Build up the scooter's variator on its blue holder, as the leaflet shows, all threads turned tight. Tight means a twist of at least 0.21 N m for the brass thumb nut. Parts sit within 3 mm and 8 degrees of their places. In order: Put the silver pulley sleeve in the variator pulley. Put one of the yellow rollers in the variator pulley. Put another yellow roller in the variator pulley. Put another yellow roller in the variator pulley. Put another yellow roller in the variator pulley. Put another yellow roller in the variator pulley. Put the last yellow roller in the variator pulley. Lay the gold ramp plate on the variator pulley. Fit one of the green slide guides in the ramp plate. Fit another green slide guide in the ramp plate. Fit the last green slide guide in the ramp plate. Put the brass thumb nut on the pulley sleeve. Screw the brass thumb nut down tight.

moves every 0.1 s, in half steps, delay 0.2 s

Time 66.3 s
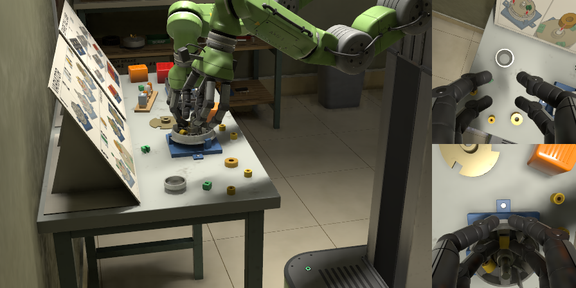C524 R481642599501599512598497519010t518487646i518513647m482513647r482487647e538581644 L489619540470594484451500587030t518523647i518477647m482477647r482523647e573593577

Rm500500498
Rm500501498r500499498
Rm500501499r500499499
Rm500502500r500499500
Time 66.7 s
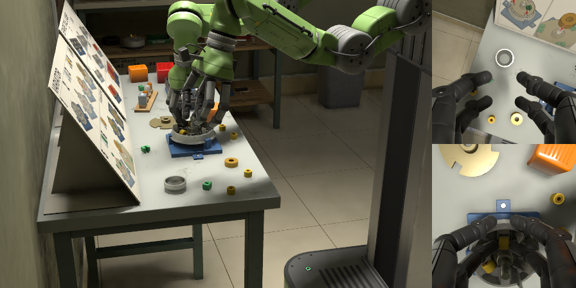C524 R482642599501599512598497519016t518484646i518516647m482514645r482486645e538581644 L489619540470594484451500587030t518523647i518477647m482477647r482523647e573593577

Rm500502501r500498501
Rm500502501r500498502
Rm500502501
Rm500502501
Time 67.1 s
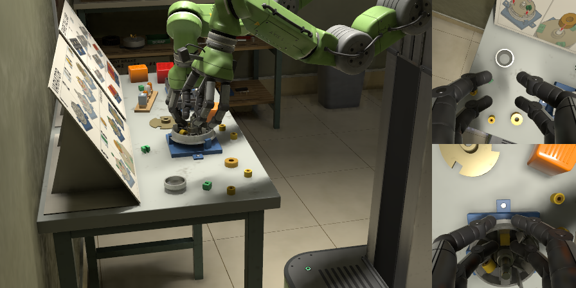C524 R481642599501599512598497519017t518483646i518517647m482515645r482484645e538581644 L489619540470594484451500587030t518523647i518477647m482477647r482523647e573593577

Lt500499500i500501500m500501500r500499500
R503492503m500502501 L507502498496498505500
R502484505500498500500 L514508491489494511500
R501468520499484502500m500501501 L529524481478486524500
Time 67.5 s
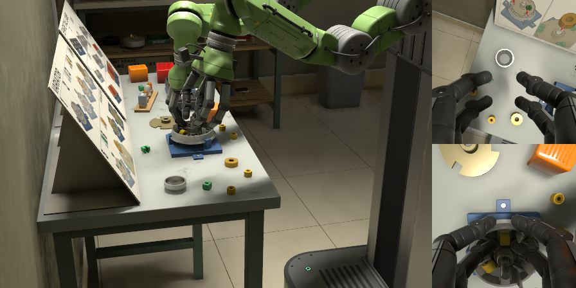C524 R481642599501599512598497519018t518483646i518517647m482517646r482483647e538581644 L489619540470594483451500587029t518522647i518477647m482477647r482523647e573593577

R500456539496466505500t500498500i500502500m500502501r500498500 L540536473467480535500
R495456569497444507500t500494500i500506500m500508501r500494500 L549548472462476543500
R496458588495424509500m500507500 L549550474458474548500
R495462601498406512500m500504499 L546556475459476551500
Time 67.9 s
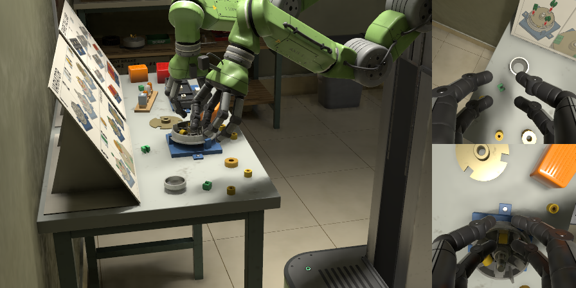C524 R481636603497599510594500535020t518482646i518518647m482518647r482482647e541582647 L495625534457583465442504581028t518522647i518478647m482478647r482522647e585602582

R496464606501398515500 L542556475462480550500
R497468604506400517500 L533548481470486540500
R498470600508404518500 L521536489478492528500
R501474597511406521500 L510518495487496517500
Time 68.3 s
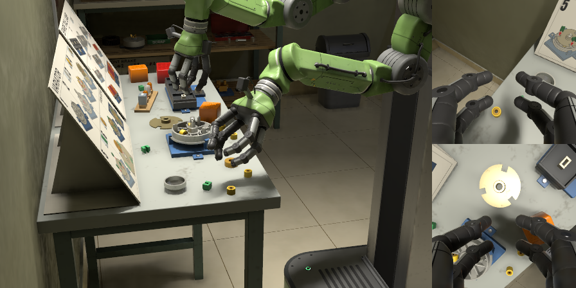C524 R480628623483599501553508585029t518477646i518523647m482523646r482477647e550588662 L503635528442553438428502570028t518522647i518478647m482478647r482522647e609611592

R504476596513408522500
R507484578512428520500
R505490553509454514500
R503496527506476507500
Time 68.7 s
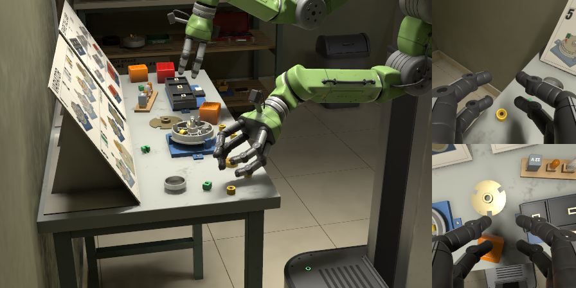C524 R480622642470595493489504599029t518477646i518523647m482523646r482477647e562591676 L505638526438542433426500568028t518522647i518478647m482478647r482522647e616613594

hold
R502500501
hold
Re496510499 Le500514500
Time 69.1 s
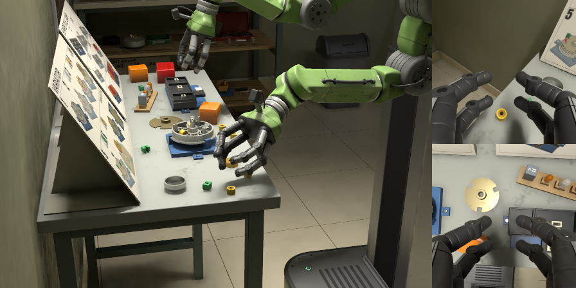C524 R480622647467594491474500596029t518477646i518523647m482523646r482477647e567592679 L505638526439542433426500568028t518522647i518478647m482478647r482522647e616613594

L504502501
R502498501 L504510501
L502518501
L503530499
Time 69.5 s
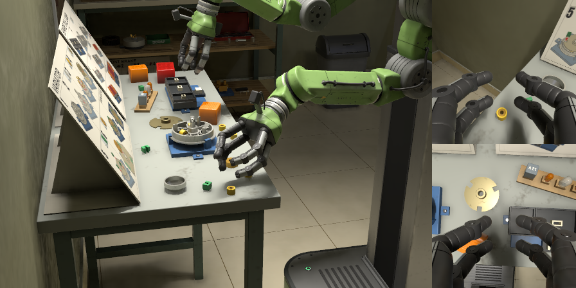C524 R480622647467594491474500597029t518477646i518523647m482523646r482477647e567594679 L505639526439542433426500568028t518522647i518478647m482478647r482522647e616615594

L503538499
L503540499
L504534501
L504520501
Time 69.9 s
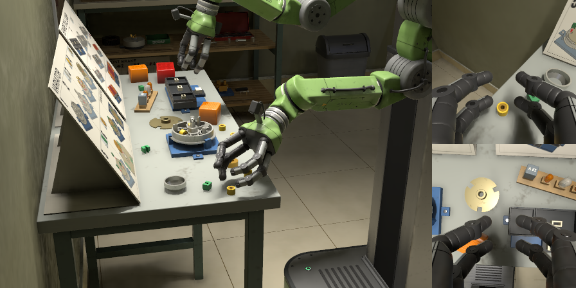C524 R480622647467594491474500597029t518477646i518523647m482523646r482477647e566593679 L505646526439542433426500568028t518522647i518478647m482478647r482522647e616615594

L502508501
L502502501
hold
Lt500498500i500501500m500501500r500499500
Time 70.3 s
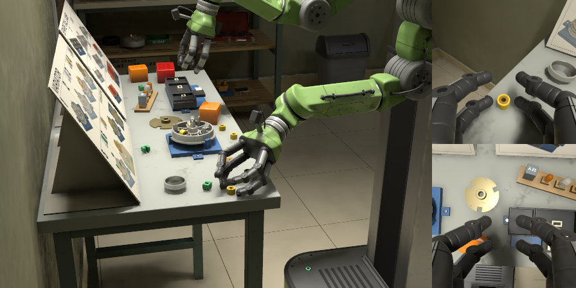C524 R480622647467594491474500597029t518477646i518523647m482523646r482477647e566593679 L505650526439542433426500568028t518522647i518478647m482478647r482522647e616615594

Lt500494500i500505500m500505500r500495500
hold
Lt500495500i500505500m500505500r500495500
Lt500499500i500502500m500502500r500498500
Lt500494498i500507498m500507498r500493498
Lt500499500i500501500m500501500r500499500
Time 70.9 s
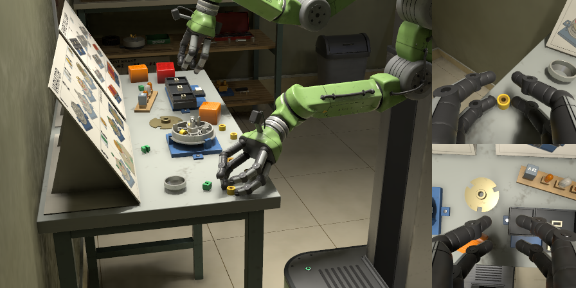C524 R480622647467594491474500597029t518477646i518523647m482523646r482477647e566593679 L505650526439542433426500568017t518516647i518483647m482483647r482517647e616615594

Lt500497499i500504499m500504499r500496499
Lt500494498i500509497m500511496r500489496
L502492501t500501500i500500501m500502500r500498500
L502484501t500503501
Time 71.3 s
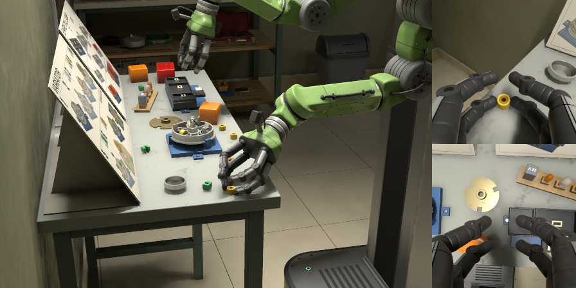C524 R480622647467594491474500597029t518477646i518523647m482523646r482477647e566593679 L505650526439542433426500568010t518512646i518487646m482484646r482515646e616615594

L502484501
L502492501r500498500
Lm500503500
Lr500497500
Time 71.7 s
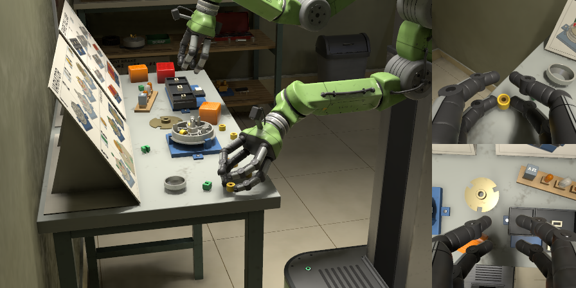C524 R480622647467594491474500597029t518477646i518523647m482523646r482477647e566593679 L505648526439542433426500568011t518514646i518487647m482484647r482516647e616615594

hold
L501498498506500496500m500503499
L498494499515498489500r500496499
L488490508531494480500r500496498
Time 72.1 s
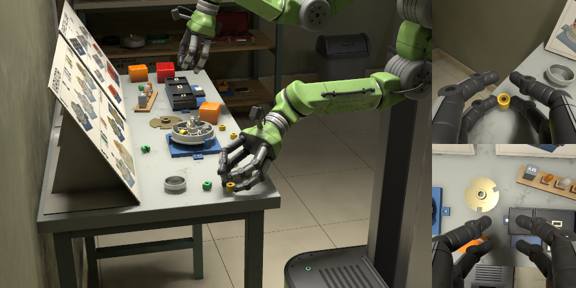C524 R480622647467594491474500597029t518477646i518523647m482523646r482477647e566593679 L505648526439543433426500568012t518514646i518486647m482485648r482516648e616615594

L474488522548490476500m500504499
L458488542561480474500m500504498r500496498
L447490561569470477500
L440494573571462476500
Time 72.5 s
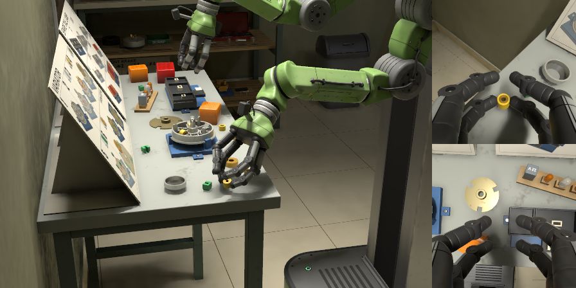C524 R480622647467594491474500597029t518477646i518523647m482523646r482477647e566593679 L502647529449566444422494563012t518514646i518486647m482484647r482515647e608614592

L440498578568458473500m500505498
L439504581566454468500r500495498
L441510582563452464500
L451514567551458468500
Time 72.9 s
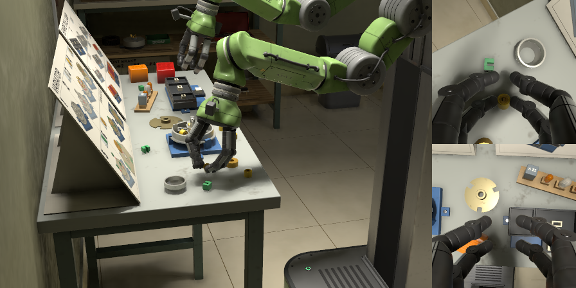C524 R480622647467594491474500597029t518477646i518523647m482523646r482477647e566593679 L491648544475593472407486534012t518514646i518486647m482485647r482515647e582608583

L468518545535470475500
L485518522520482486500
L496514505
L502508494m500506498
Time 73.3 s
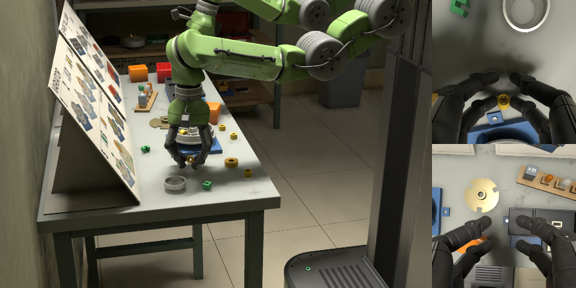C524 R480622647467594491474500597029t518477646i518523647m482523646r482477647e566593679 L482652557500600500400500506012t518514646i518486647m482485647r482515647e558597578

L504504495
L501502496500500500500r500495499
hold
hold
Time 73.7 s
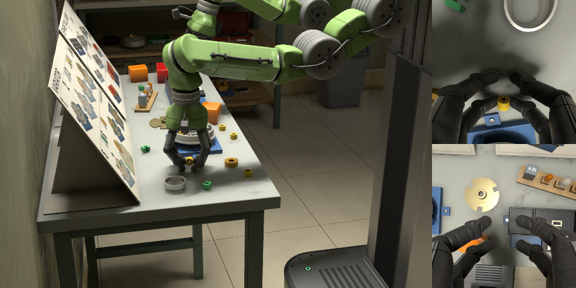C524 R480622647467594491474500597029t518477646i518523647m482523646r482477647e567593679 L482653556500600502400500505012t518514646i518486647m482485647r482515646e556596577

Lr500494498
Lt500502500i500498500m500505499r500496498
Lt500507500i500492500m500499499r500502499
Li500490500m500498499r500503499
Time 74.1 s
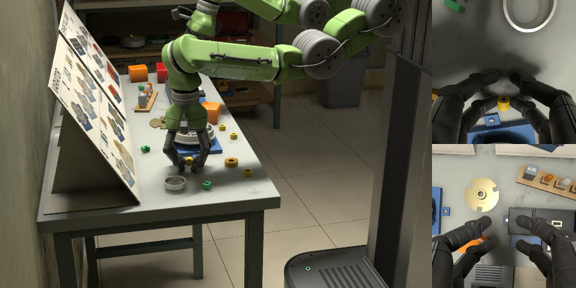C524 R480622647467594491474500597029t518477646i518523647m482523646r482477647e566593679 L482653556500600502400500505012t518514646i518486647m482485647r482515647e556596576

Lt500506500i500490500m500497499r500504499
Lt500504500i500493500m500497499r500504499
Lt500503501m500496501r500503501
Lr500502501
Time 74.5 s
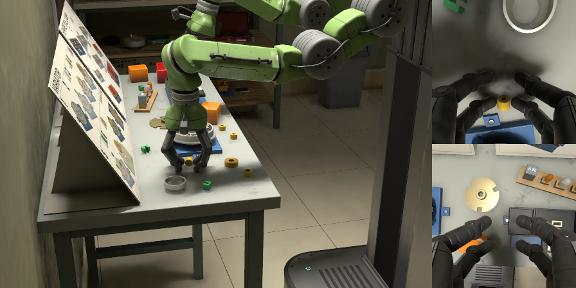C524 R480622647467594491474500597029t518477646i518523647m482523646r482477647e566593679 L482653556500600502400500505026t518520646i518478646m482483646r482518645e556596576

Lt500499500i500501500m500502500r500498500
Lt500493498i500511498m500510497r500490497
Lt500489496i500518495m500516494r500484494
Lt500491497i500514496m500511496r500489496
Lt500506502i500495502m500493502r500507502
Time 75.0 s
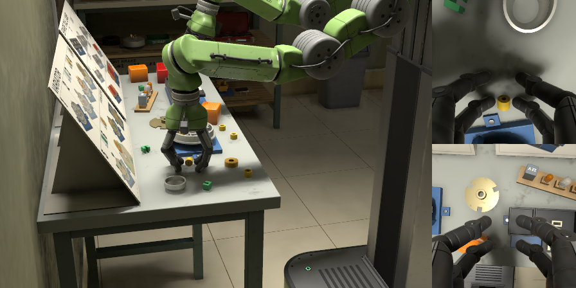C524 R480622647467594491474500597029t518477646i518523647m482523646r482477647e566593679 L482653556500600502400500505026t518520646i518478646m482483646r482517645e556596576

Lm500491502r500508502
Lm500491503r500509503
Lm500496501r500503501
L501498503m500499500
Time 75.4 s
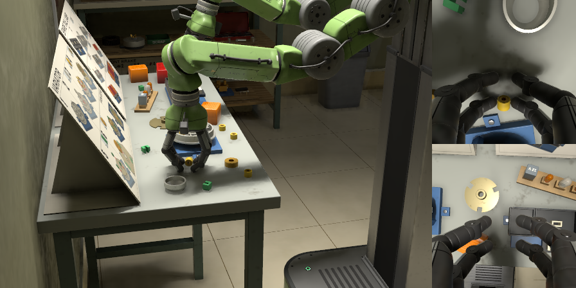C524 R480622647467594491474500597029t518477646i518523647m482523646r482477647e566593679 L482654556500600502400500505019t518518646i518483645m482481646r482519646e556596576

Lm500501500r500499500
hold
Lr500499500
L502496501r500499500
L502486501
L502476501499506502500
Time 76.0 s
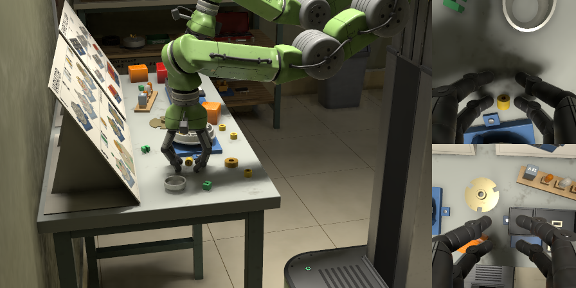C524 R480622647467594491474500597029t518477646i518523647m482523646r482477647e566593679 L482653556500600502400500505026t518521646i518480646m482479647r482521647e556596576

L500470500500520506500
L499472502498540510500t500499500m500501500
L494474504496562516500
L493482508493582519500
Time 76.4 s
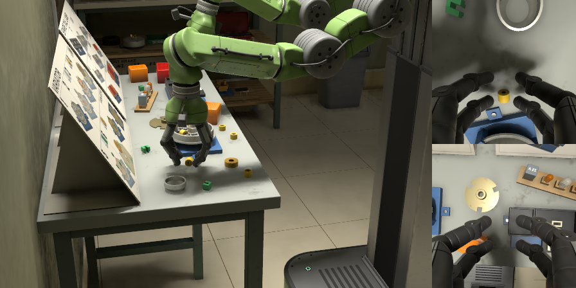C524 R480622647467594491474500597029t518477646i518523647m482523646r482477647e566593679 L482649556498600502401497514026t518521646i518480646m482479647r482521647e557595577

L494488510490594522500
L495490513484600524500
L498494516480602524500
L499498519478600524500
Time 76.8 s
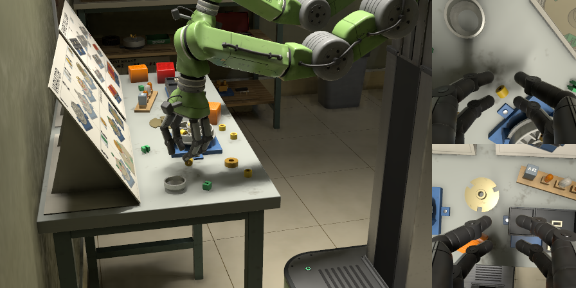C524 R480622647467594491474500597029t518477646i518523647m482523646r482477647e566593679 L480646558484599501427488567025t518520646i518480646m482480647r482521647e561597578

L502506518477590521500
L502510511478574519500
L503518508484550513500
L502522505491528507500
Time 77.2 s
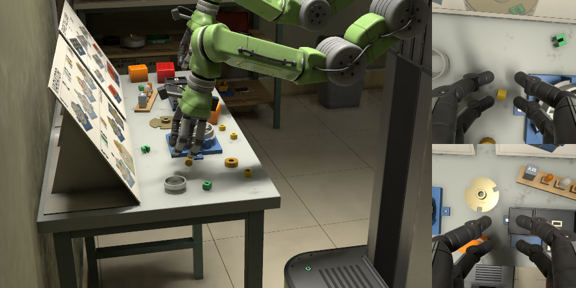C524 R480622647467594491474500597029t518477646i518523647m482523646r482477647e566593679 L479646561470595501487494599025t518520646i518480646m482480647r482521647e570601580

L501520503
L502514501499502502500t500496500i500504500m500505500r500495500
Lt500495500m500506500
Li500504500m500506500r500495500
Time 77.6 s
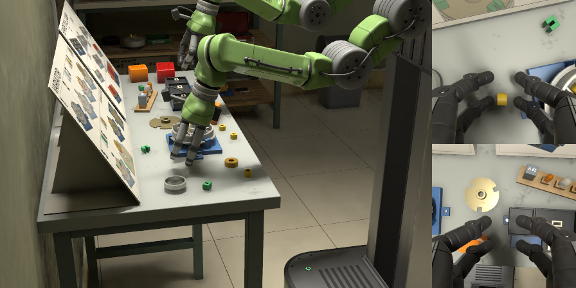C524 R480622647467594491474500597029t518477646i518523647m482523646r482477647e566593679 L479650562465594502505500600025t518520646i518480646m482480647r482521647e574604582

Lt500496500i500504500r500495500
Lt500499500i500501500m500502499r500498499
Lt500493498i500510497m500511496r500489496
Lt500487494i500518492m500520491r500481491
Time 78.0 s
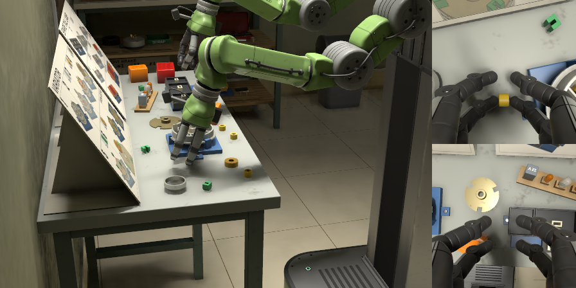C524 R480622647467594491474500597029t518477646i518523647m482523646r482477647e566593679 L479650562465594502505500600014t518514646i518484646m482486647r482515647e574604582

Lt500486494i500520491m500522490r500479490
L502496501t500505502i500495503m500499500r500500501
L502488501m500498501
L502482501t500506503
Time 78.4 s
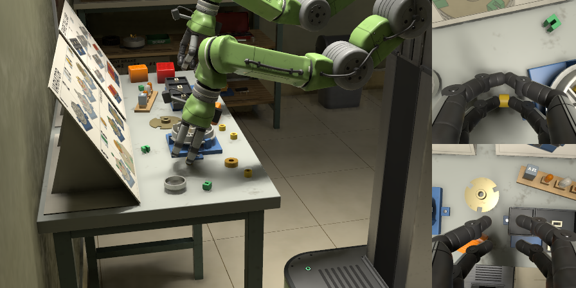C524 R480622647467594491474500597029t518477646i518523647m482523646r482477647e566593679 L479650562465594502505500600000t518506643i518495642m482488646r482513646e574604582

hold
hold
Lm500501500r500498500
hold
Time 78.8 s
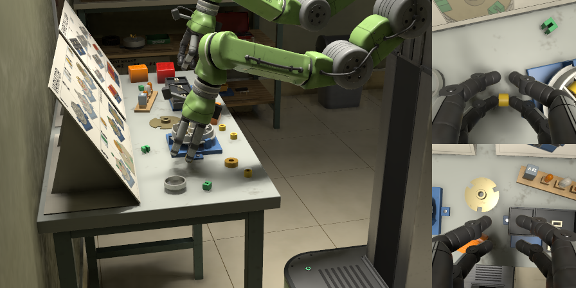C524 R480622647467594491474500597029t518477646i518523647m482523646r482477647e566593679 L479648562465594502505500600009t518513647i518488646m482486647r482514647e574604582

L500492504500502500500m500502499r500498499
L499480513497504501500r500498499
L497460531493510502500m500503499
L494438560489518502500r500498499
L488426587487524501500
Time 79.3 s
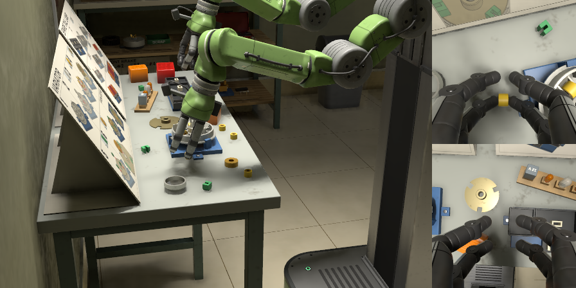C524 R480622647467594491474500597029t518477646i518523647m482523646r482477647e566593679 L478646563465594501507501600010t518513647i518488646m482486647r482514647e574603582

L487436606485526501500m500503499
L486462608485526501500
L488500592487522501500
L491526567491516501500m500503499r500497499
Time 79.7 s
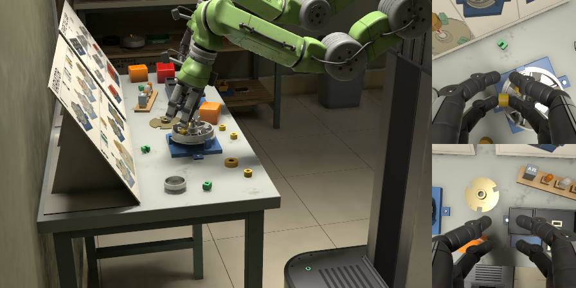C524 R480622647467594491474500597029t518477646i518523647m482523646r482477647e566593679 L476633581463593498523511597010t518513647i518488646m482486647r482514647e572600587

L497530535496510500500
L500520511499504502500m500504499
L503510499
hold
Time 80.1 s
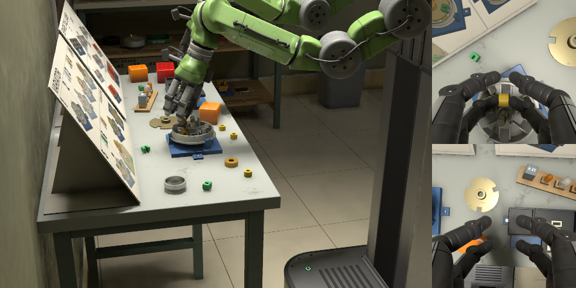C524 R480622647467594491474500597029t518477646i518523647m482523646r482477647e566593679 L474637593463593496533518593010t518513647i518488646m482486647r482514647e571601592

L502498501
hold
L502500501
L501506498503500499500m500504498
L501510498r500496498
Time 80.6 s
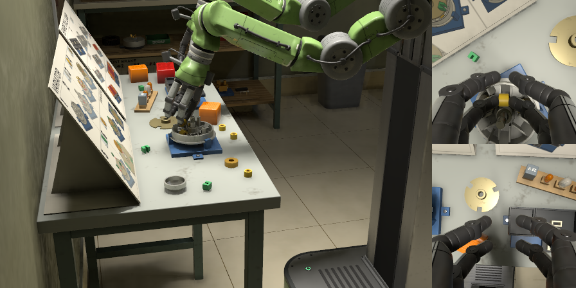C524 R480622647467594491474500597029t518477646i518523647m482523646r482477647e566593679 L474638593462593496533517593010t518513647i518488646m482487647r482514647e572601592

L501510503
L504508506
L504506506r500496499
L502504501505500498500
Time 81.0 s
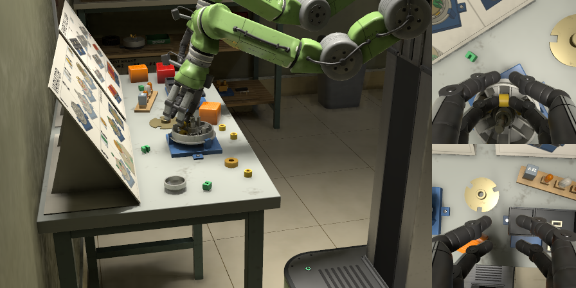C524 R480622647467594491474500597029t518477646i518523647m482523646r482477647e566593679 L474640593463593497533516593010t518513647i518488646m482487646r482514646e572602592

L500504494517500494500r500496499
L500504489524500492500m500505499
L500504494517500494500
L501502498
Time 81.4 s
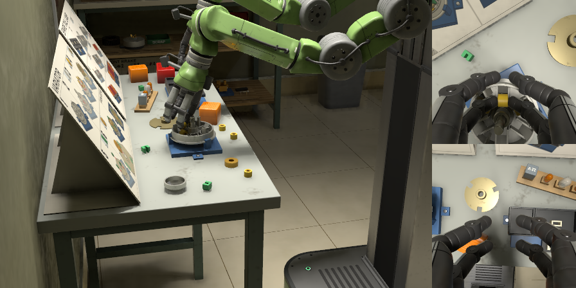C524 R480622647467594491474500597029t518477646i518523647m482523646r482477647e566593679 L474641593465594504533508594010t518513647i518488646m482486646r482512646e571601591

hold
Lm500505499
hold
Lt500502500i500497501m500503499r500499500
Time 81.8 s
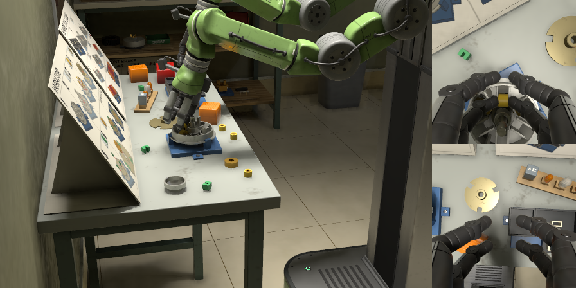C524 R480622647467594491474500597029t518477646i518523647m482523646r482477647e566593679 L474641592467594509533503594010t518513647i518488646m482486647r482513646e570601589

Lt500504500i500495501m500501499r500502500
Li500496500m500500498r500503499
Lm500499499
Lm500498499r500503500
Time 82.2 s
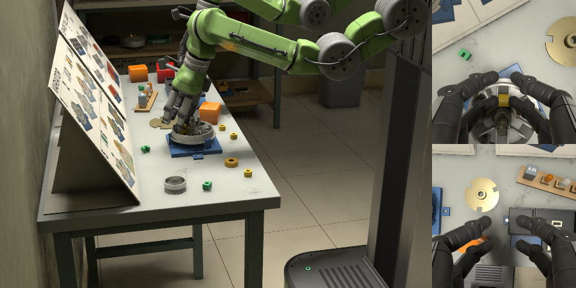C524 R480622647467594491474500597029t518477646i518523647m482523646r482477647e566593679 L474641592467594508533503594015t518516647i518485647m482486647r482514647e570601589

Li500499500
Lm500497500
Lr500503501
Lm500497501
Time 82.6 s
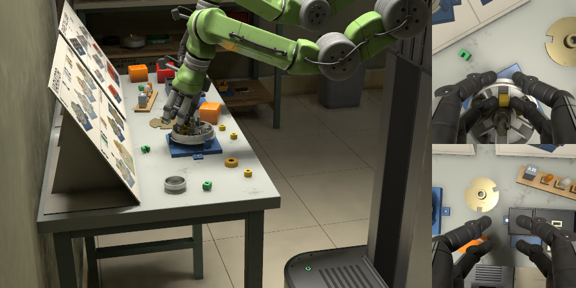C524 R480622647467594491474500597029t518477646i518523647m482523646r482477647e566593679 L474641593467594508533503594018t518517647i518483647m482486645r482516646e570601589

Lm500496502r500503501
hold
Lm500496502r500504501
Lm500495502
hold
L500492500
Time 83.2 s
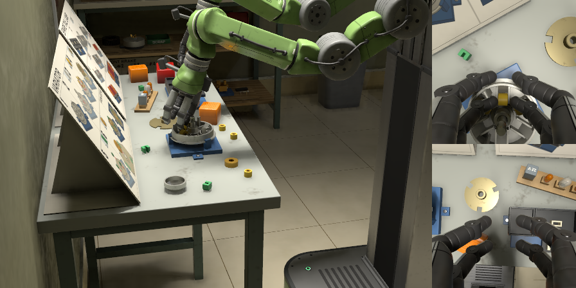C524 R480622647467594491474500597029t518477646i518523647m482523646r482477647e566593679 L474641593467594508533503594018t518517647i518483647m482485646r482516646e570601589

L502482501501500503500m500494502
L510462502500496511500r500504502
L524448505498488521500t500502500i500498500m500493501r500501500
L555454513499476536500t500505500i500495500m500493500r500503500
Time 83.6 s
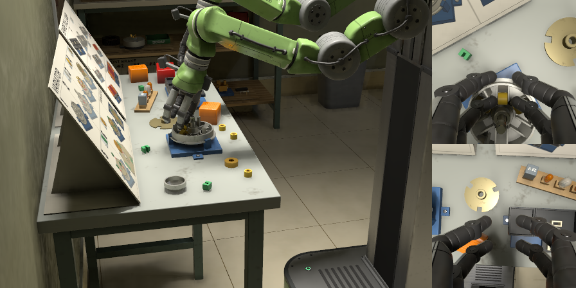C524 R480622647467594491474500597029t518477646i518523647m482523646r482477647e566593679 L474640593467594509533503595018t518517647i518483647m482484647r482519647e570600589

L585470518500466549500m500498499r500502499
L607498522503462559500
L609526523506464562500m500502499
L597544520508470559500
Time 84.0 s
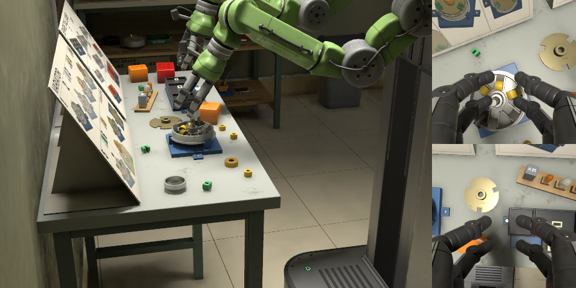C524 R480622647468594491474500597029t518477646i518523647m482523646r482477647e566593679 L483631594445584501516509598026t518521647i518479647m482476647r482521647e589607591

L583548519508474552500
L566544517509482544500
L548536514506488534500
L531524510504494523500
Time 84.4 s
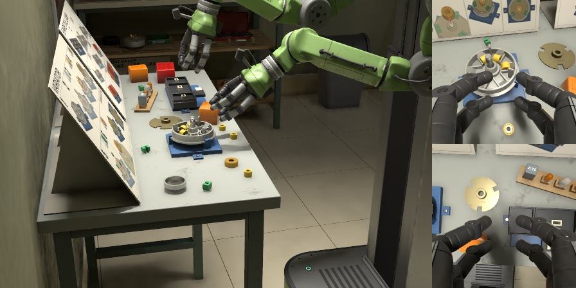C524 R480622647467594491474500597029t518477646i518523647m482523646r482477647e566593679 L502637598418557488490506599028t518522647i518478647m482478646r482522647e627611584

hold
hold
hold
hold
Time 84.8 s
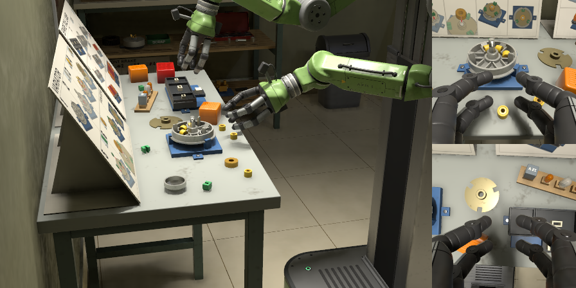C524 R480622647467594491474500597029t518477646i518523647m482523646r482477647e566593679 L509642599411543485484500599028t518522647i518478647m482478646r482522647e634609576

hold
hold
L502500501
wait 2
L502500501
hold
L502500501
L502504501
L502514501
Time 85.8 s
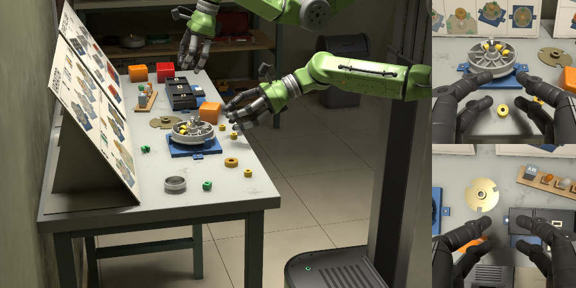C524 R480622647467594491474500597029t518477646i518523647m482523646r482477647e566593679 L509642599411543485484500599028t518522647i518478647m482478646r482522647e634609577

L502524501
L504532501
L504530500
L502520501
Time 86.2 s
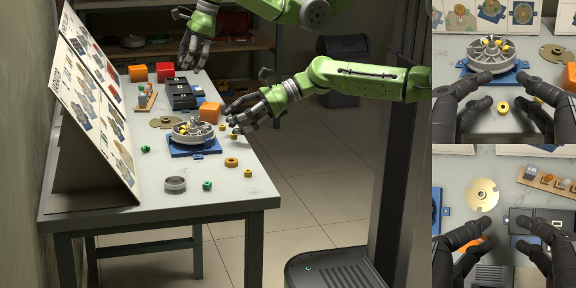C524 R480622647467594491474500597029t518477646i518523647m482523646r482477647e566593679 L509646599411542485484500599028t518522647i518478647m482478646r482522647e634610577

L502510501
hold
hold
Lt500496500i500503500m500502500r500497500
